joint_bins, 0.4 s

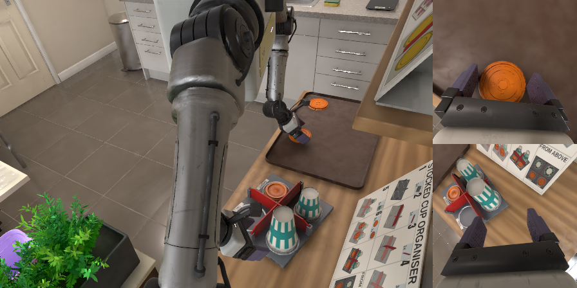R joints 19 67 -122 127 -65 -60 -76, 88 -251 209, 59 38 -71, 54 -84 0, 78. L joints 4 54 -94 87 -47 -58 -39, 170 397 26, 65 18 -74, 26 -97 0, 94. Torso joints 651. Base. Camera 190 -671 896, -27 71 -65, 96 26 -11

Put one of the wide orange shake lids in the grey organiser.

128 128 128 128 128 128 128 212 128 128 128 129 128 128 128 235 128 128 128 128
